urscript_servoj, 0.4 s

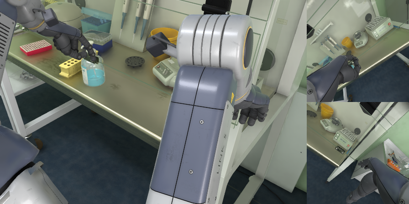R joints 73 56 -53 115 53 -98 16, 443 -337 1011, 0 0 -100, 100 0 0, 96, tips 15 -12 123, 21 106 124, 4 106 125, -13 107 122, -28 104 102. L joints -66 50 59 119 -43 -98 -23, 451 107 983, 0 0 -100, -100 0 0, 0, tips 33 -79 94, 29 -110 122, 5 -40 64, -10 -38 59, -22 -37 56. Torso joints 566. Camera 68 -479 1348, 63 51 -59, 63 -77 2
servoj([1.2672, 0.9730, -0.9290, 2.0152, 0.9281, -1.7152, 0.2716]) # right
rq_move(0) # right
set_thumb([0.015, -0.012, 0.123]) # right
set_index([0.021, 0.106, 0.124]) # right
set_middle([0.004, 0.106, 0.125]) # right
set_ring([-0.013, 0.107, 0.122]) # right
set_little([-0.028, 0.104, 0.102]) # right
servoj([-1.1562, 0.8782, 1.0296, 2.0762, -0.7543, -1.7027, -0.3933]) # left
rq_move(255) # left
set_thumb([0.033, -0.079, 0.094]) # left
set_index([0.029, -0.110, 0.122]) # left
set_middle([0.005, -0.040, 0.064]) # left
set_ring([-0.010, -0.038, 0.059]) # left
set_little([-0.022, -0.037, 0.056]) # left
set_torso([0.566])

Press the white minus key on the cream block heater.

servoj([1.2407, 1.0314, -0.8836, 2.0041, 0.9746, -1.7517, 0.2980]) # right
servoj([-1.1506, 0.8900, 1.0222, 2.0752, -0.7637, -1.7089, -0.3997]) # left
set_thumb([0.033, -0.078, 0.094]) # left
set_ring([-0.010, -0.038, 0.058]) # left
set_little([-0.021, -0.037, 0.056]) # left
set_torso([0.548])
